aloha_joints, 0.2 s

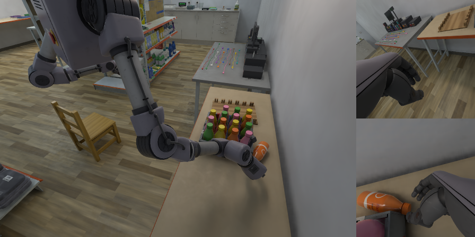R joints -13 32 73 15 -28 109, 400 -558 839, 61 36 -71, 11 -92 -38, 36, tips 15 21 124, 23 72 126, 5 72 126, -11 40 66, -27 37 59. L joints -42 12 135 10 -52 8, 267 276 965, 5 -11 -99, -100 3 -5, 20, tips 15 -29 124, 22 -64 125, 5 -65 125, -11 -41 66, -27 -38 60. Torso joints 618. Base. Camera -167 -704 1496, 50 60 -62, 75 -66 -2
[-0.730, 0.208, 2.356, 0.170, -0.911, 0.142, 0.21, 0.015, -0.029, 0.124, 0.022, -0.064, 0.125, 0.005, -0.065, 0.125, -0.011, -0.041, 0.066, -0.027, -0.038, 0.060, -0.233, 0.566, 1.281, 0.263, -0.488, 1.909, 0.38, 0.015, 0.021, 0.124, 0.023, 0.072, 0.126, 0.005, 0.072, 0.126, -0.011, 0.040, 0.066, -0.027, 0.037, 0.059, 0.618, 0.000, 0.000, 0.000]

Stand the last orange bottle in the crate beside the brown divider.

[-0.729, 0.212, 2.356, 0.171, -0.910, 0.146, 0.22, 0.015, -0.029, 0.124, 0.022, -0.065, 0.125, 0.005, -0.065, 0.125, -0.011, -0.041, 0.066, -0.027, -0.038, 0.060, -0.199, 0.542, 1.244, 0.256, -0.483, 1.885, 0.38, 0.015, 0.021, 0.124, 0.022, 0.072, 0.126, 0.005, 0.073, 0.126, -0.011, 0.040, 0.066, -0.027, 0.037, 0.059, 0.618, 0.000, 0.000, 0.000]
